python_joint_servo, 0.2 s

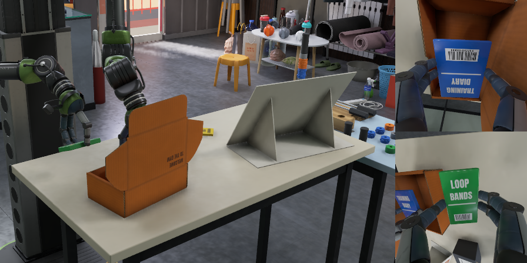R joints -41 -30 125 -43 -47 -133, 372 -83 919, 37 1 -93, -92 -15 -37, 55, tips 0 -35 145, 12 37 147, -12 37 147. L joints -29 13 91 -25 -72 -141, 553 6 917, 0 0 -100, 99 16 0, 85, tips 0 52 146, 12 -51 147, -12 -50 147. Torso joints 709. Base. Camera 1690 -741 1555, -71 60 -38, 63 77 3
right.servo_j([-0.723, -0.522, 2.185, -0.747, -0.827, -2.320])
right.gripper.move(0.055)
right.move_thumb(0.000, -0.035, 0.145)
right.move_index(0.012, 0.037, 0.147)
right.move_middle(-0.012, 0.037, 0.147)
left.servo_j([-0.511, 0.221, 1.597, -0.432, -1.262, -2.459])
left.gripper.move(0.085)
left.move_thumb(0.000, 0.052, 0.146)
left.move_index(0.012, -0.051, 0.147)
left.move_middle(-0.012, -0.050, 0.147)
torso.move(0.709)
base.move(0.000, 0.000, 0.000)

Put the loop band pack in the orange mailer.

right.servo_j([-0.723, -0.521, 2.185, -0.747, -0.829, -2.321])
right.gripper.move(0.040)
right.move_thumb(0.000, -0.022, 0.142)
right.move_index(0.012, 0.026, 0.145)
right.move_middle(-0.012, 0.025, 0.145)
left.servo_j([-0.508, 0.211, 1.474, -0.452, -1.142, -2.401])
left.gripper.move(0.070)
left.move_thumb(0.000, 0.039, 0.146)
left.move_index(0.012, -0.038, 0.147)
left.move_middle(-0.012, -0.038, 0.147)
